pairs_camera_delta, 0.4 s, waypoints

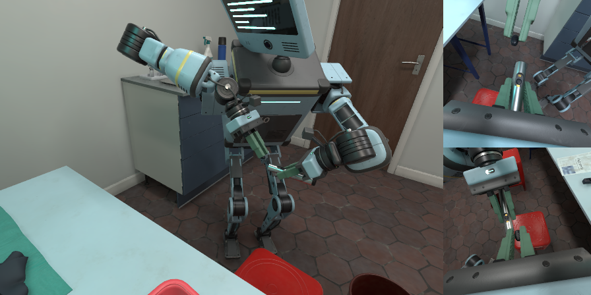R 118 14 712, 50 86 -3, -61 33 -72, 12. L 185 76 719, -65 37 66, 56 -35 75, 23. Camera 1222, 3 -90 -44

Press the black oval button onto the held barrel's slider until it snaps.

R: position x=+38 y=+14 z=+8 rotation rx=+0.2 ry=-2.5 rz=-1.8 grip=-12 | L: position x=+0 y=+0 z=+0 rotation rx=+0.0 ry=-0.1 rz=+0.0 grip=-23
